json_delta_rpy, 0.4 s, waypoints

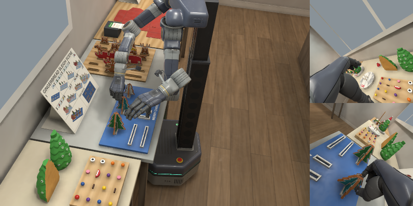R 336 295 898, -5 4 -100, 17 98 4, 10, tips 15 29 124, 15 65 126, 7 43 73, -10 40 64, -22 40 58. L 233 698 1169, 39 27 -88, -73 -49 -48, 96, tips 15 12 123, 21 -106 124, 4 -106 125, -13 -107 122, -28 -104 102. Base. Camera 221 1713 2128, -4 -75 -66, -100 0 6

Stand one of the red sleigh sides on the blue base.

{"right": {"position": {"x": 1.0, "y": 0.4, "z": 74.8}, "grip": 0.11, "thumb": {"thumb_x": 0.1, "thumb_y": 0.4, "thumb_z": 0.0}, "index": {"index_x": -0.1, "index_y": 0.2, "index_z": 0.0}, "middle": {"middle_x": 0.0, "middle_y": 0.1, "middle_z": 1.7}, "ring": {"ring_x": 0.0, "ring_y": 0.2, "ring_z": 1.8}, "little": {"little_x": 0.8, "little_y": -0.5, "little_z": 1.4}}, "left": {"position": {"x": 0.0, "y": 0.2, "z": -0.1}}, "base": {"forward": 0.0, "left": 0.1, "turn_left": 0.0}}
